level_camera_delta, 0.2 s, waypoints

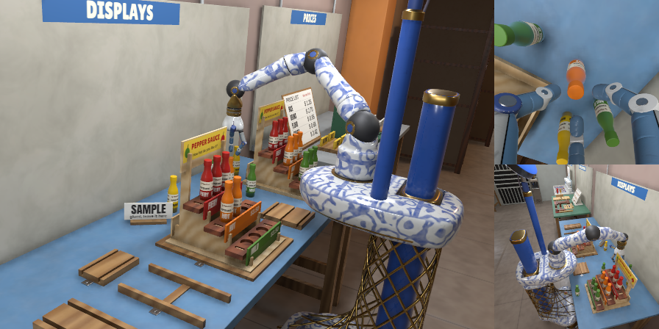R -19 552 1812, 0 100 0, -88 0 47, 43, tips 0 -30 147, 25 15 147, -25 15 146. Base. Camera 715, 3 32 95, 100 -9 0

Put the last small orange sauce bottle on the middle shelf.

R500526500500500500499t500500500i500500500m500500500 B500500500
